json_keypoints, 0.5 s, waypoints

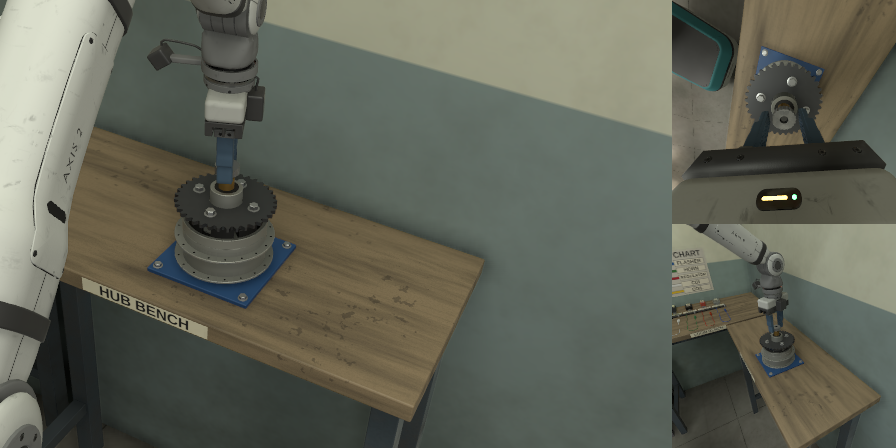R 622 262 984, 0 0 -100, 80 59 0, 41. Camera -81 -366 1581, 69 43 -59, 59 -80 11
{"arm": {"points": [622.2, 262.0, 1103.7, 597.9, 243.4, 983.7, 647.1, 279.7, 983.6]}}

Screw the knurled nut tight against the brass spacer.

{"arm": {"points": [622.1, 261.9, 1103.9, 627.7, 231.5, 984.0, 616.5, 291.6, 983.9]}}
